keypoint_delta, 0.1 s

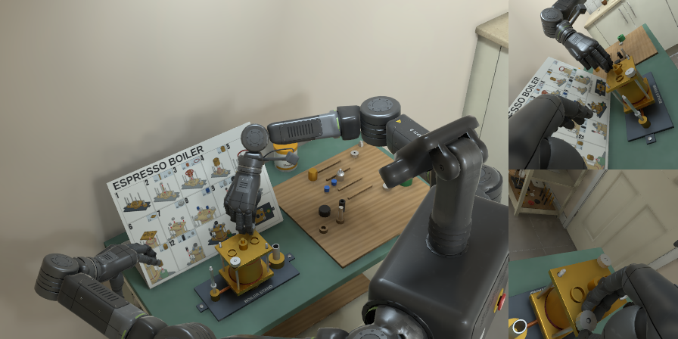R -75 1125 1063, -1 100 -2, -35 -3 -94, 16, tips 14 32 124, 24 64 126, 6 62 125, -10 40 64, -21 39 57. L -319 1072 857, 19 96 21, -61 28 -74, 96, tips 15 12 123, 21 -106 124, 4 -106 125, -13 -107 122, -28 -104 102. Base. Camera 1281, -4 66 75, 100 6 0

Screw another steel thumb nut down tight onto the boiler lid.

R503500499499501481495501521t503517495i499491497m500493497r500500497l501500498 L501500500 B500500500
